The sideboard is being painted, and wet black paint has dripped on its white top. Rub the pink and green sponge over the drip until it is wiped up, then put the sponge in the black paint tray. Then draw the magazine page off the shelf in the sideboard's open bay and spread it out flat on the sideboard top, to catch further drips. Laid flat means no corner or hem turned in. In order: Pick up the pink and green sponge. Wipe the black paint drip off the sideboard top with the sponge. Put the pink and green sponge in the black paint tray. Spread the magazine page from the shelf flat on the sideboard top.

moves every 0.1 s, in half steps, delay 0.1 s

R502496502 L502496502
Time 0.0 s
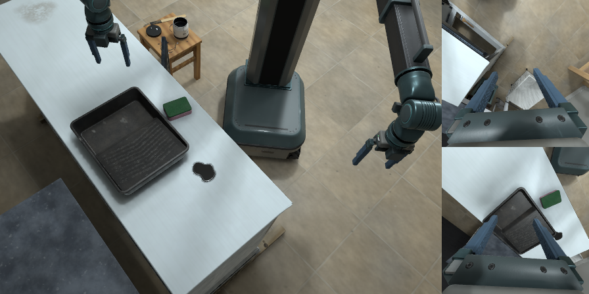C562 R430715435500600500600500493080e448652453 L617715355500600500600500491080e620652380

R497496506498504504500 L485496511498504502500
R487496515495512509500 L458496528497508506500
R478494524489520515500 L432496544493514511500
R472492529488526519500 L415494556491518515500
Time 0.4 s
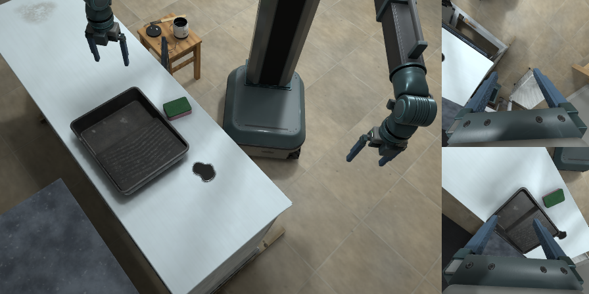C562 R427715438494600497599505485080e449652458 L609715360496600497599503486080e615652386

R471490531486528519500 L403492563491522517500
R471488531484528520500 L401492563489522515500
R471484531482528520500 L401490561489522515500
R471482531482528520500 L401490563489520515500
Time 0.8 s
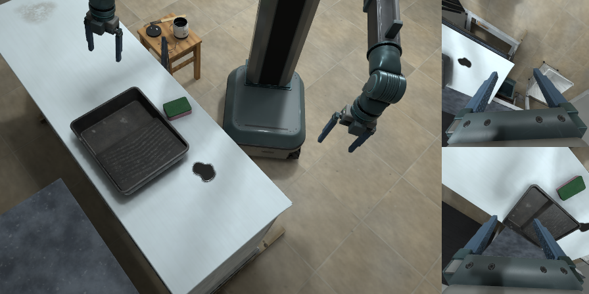C562 R421713443481598489593514467080e451652466 L591714371486599492595511472080e607652398

R471480531482528518500 L403488563487520515500
R469478531480528518500 L403486561487520515500
R471476531478528518500 L403486561487520515500
R471472531477526516500 L403484561487520515500
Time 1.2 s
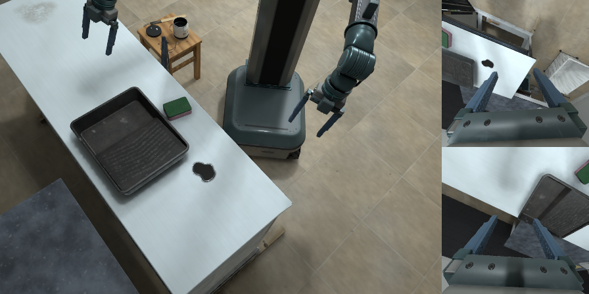C562 R414710449466592481582519446080e455652476 L570712383474596487588518457080e595652414

R471470531475526516500 L403482563485520513500
R471468531475526516500 L403482563485520513500
R471468533475524514500 L403482563485520513500
R471466531473522514500 L405480561483520514500
